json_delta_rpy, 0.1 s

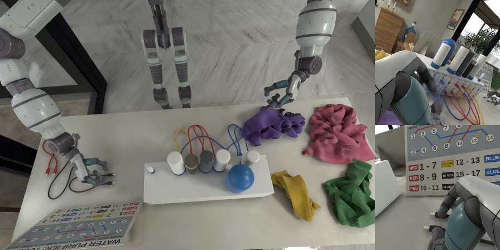R 731 -299 25, 7 71 -70, 99 3 13, 12, tips 24 35 133, 26 81 136, 9 55 93. L 476 479 189, 8 -90 -43, -98 0 -18, 11, tips 24 -36 133, 26 -81 135, 9 -55 93. Base. Camera 952 131 970, -43 -2 -90, 6 100 -5

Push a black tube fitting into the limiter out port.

{"right": {"position": {"x": -0.1, "y": 2.3, "z": -5.4}, "rotation": {"roll": 0.0, "pitch": -0.2, "yaw": 0.2}}}
